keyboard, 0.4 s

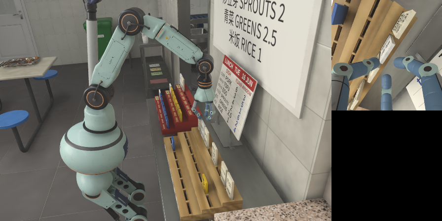R 145 622 1108, 0 100 1, 99 0 13, 28, tips 0 -22 146, 19 11 147, -19 11 147. Base. Camera 815, -3 46 88, 100 6 0

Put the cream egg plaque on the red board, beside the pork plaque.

> d12 f5 s96
